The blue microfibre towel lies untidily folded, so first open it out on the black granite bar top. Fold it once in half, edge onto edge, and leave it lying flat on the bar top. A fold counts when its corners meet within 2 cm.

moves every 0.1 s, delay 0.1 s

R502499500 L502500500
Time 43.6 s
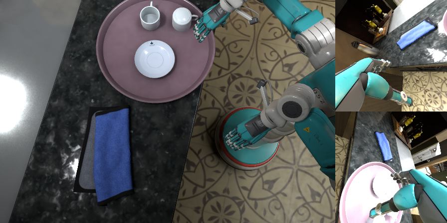C578 R530694345500600500415500447063t510492581i514569582m503570583r492570580l481569568e569696383 L543680276500600500585500552063t510508581i514431582m503430583r492430580l481431568e596659249

R501499500
R498500499498501501500
R492502499495503501500
R485505499491505501500e497508496
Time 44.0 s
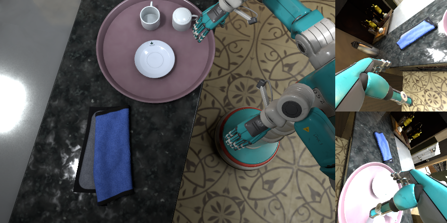C578 R529694345499600498414498448063t510492581i514569582m503570583r492570580l481569568e569696383 L543680276500600500585500552063t510508581i514431582m503430583r492430580l481431568e596659250

R478507499489507501500e495512494
R472510497487508502500e494514492 L502499499
R467513495487509503500e492514490
R463517493487510503500e490514487
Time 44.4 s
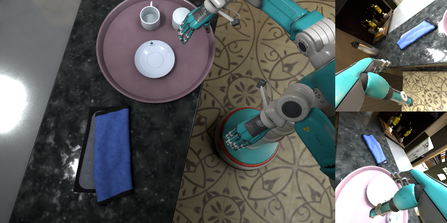C578 R518698344497598481410489459063t510492581i514569582m503570583r492570580l481569568e567700381 L543680276500600500585500552063t510508581i514431582m503430583r492430580l481431568e596659249

R460520489488510504500e488514484
R459523483490509505500e485513480
R459524478493507506500e483511477
R461522473497505507500
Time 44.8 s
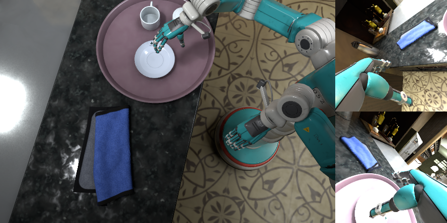C578 R499707338488594467406478474063t510492581i514569582m503570583r492570580l481569568e562706375 L543680276500600500585500552063t510508581i514431582m503430583r492430580l481431568e596659249

R465518468500503509500e480504472
R469513465503501511500e481500472
R474508465505499513500e483498473
R478502466507498513500e484495473
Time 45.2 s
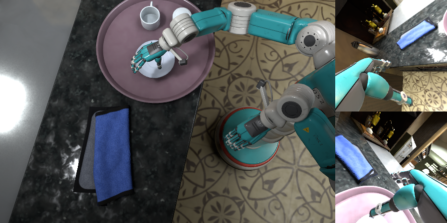C578 R484714325474591469409466476063t510492581i514569582m503570583r492570580l481569568e555708364 L543680276500600500585500552063t510508581i514431582m503430583r492430580l481431568e597659249

R483498469508498513500e486493475
R487495474508497512500e489492479
R491495480506497510500e492493483
R494495486505498508500e494494487
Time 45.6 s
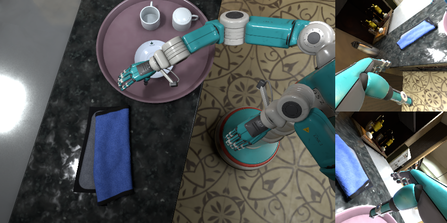C578 R475713313459589477417454468063t510492581i514569582m503570583r492570580l481569568e549706355 L543680276500600500585500552063t510508581i514431582m503430583r492430580l481431568e596659250

R498496491503499505500
hold
R503499499500500501500
R503499500
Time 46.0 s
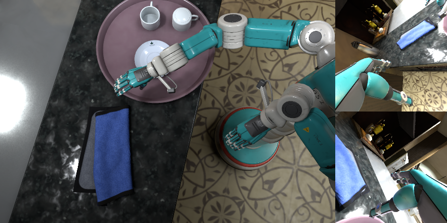C578 R473712310454587480420450465063t510492581i514569582m503570583r492570580l481569568e547704352 L543680276500600500585500552063t510508581i514431582m503430583r492430580l481431568e596659250

hold
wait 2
R504499500
R505498500
hold
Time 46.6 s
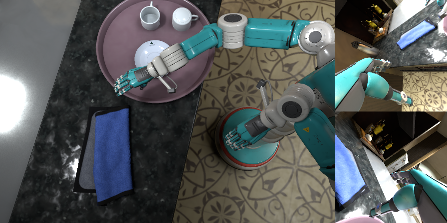C578 R474712310454587480421450466063t510492581i514569582m503570583r492570580l481569568e548704352 L543680276500600500585500552063t510508581i514431582m503430583r492430580l481431568e596659250

hold
hold
R503501499 L502502500e496506501
R503508499e499511494 L502508500e493519499
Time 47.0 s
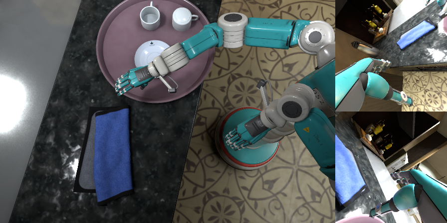C578 R474712310454587480421450466063t510492581i514569582m503570583r492570580l481569568e548704352 L543680276500600500585500552063t510508581i514431582m503430583r492430580l481431568e596659250

R503516499e499522493 L502517499e490532499
R502523500e499528493 L502524499e489539499
R502527500e500530493 L502528499e490541499
R503525500e500528494 L502525500e491537501
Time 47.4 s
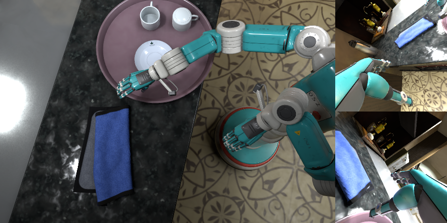C578 R474720310454587480421450465063t510492581i514569582m503570583r492570580l481569568e548712351 L543688276500600500585500552063t510508581i514431582m503430583r492430580l481431568e593670249

R503521500e499525494 L503522500e492533502
R503518500e498523494 L503519500e493530503
R503516500e498522494 L503516500e493529504
R503511500e497519494 L502511500e494524505
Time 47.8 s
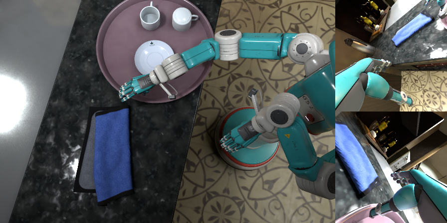C578 R474730310454587480421450466063t510492581i514569582m503570583r492570580l481569568e548724350 L543697276500600500585500552063t510508581i514431582m503430583r492430580l481431568e590685249

Re498510494 Le497512504
L503500500
R503498500
hold
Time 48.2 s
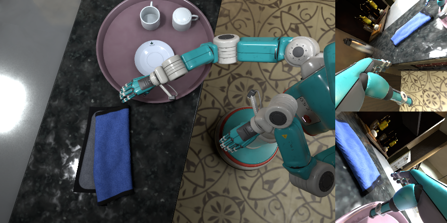C578 R474731310454587480421450466063t510492581i514569582m503570583r492570580l481569568e548729349 L543699276500600500585500552063t510508581i514431582m503430583r492430580l481431568e589691250

hold
R497504495t500502500i500499500m500499500r500497500l500498501
R493509491t500508502i500496501m500498500r500495500l500496502
R492511490500500501500t500505501i500495501m500495500r500495500l500497502
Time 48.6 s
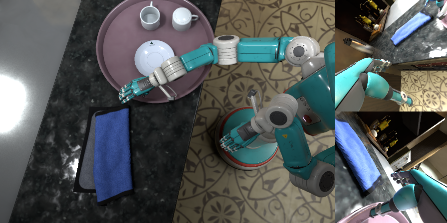C578 R473733309454587480421450466063t510494582i514569582m503569583r492569580l481568568e548729348 L543699276500600500585500552063t510508581i514431582m503430583r492430580l481431568e589691250

R492512491500500502500t500504501i500497501m500499500r500495500l500496502
R493513492t500508501i500496501m500498500r500496500
R494514493499500501500t500503500i500496500m500495500r500495500l500497501
R494515495499500501500i500497499m500495500r500496500l500497501
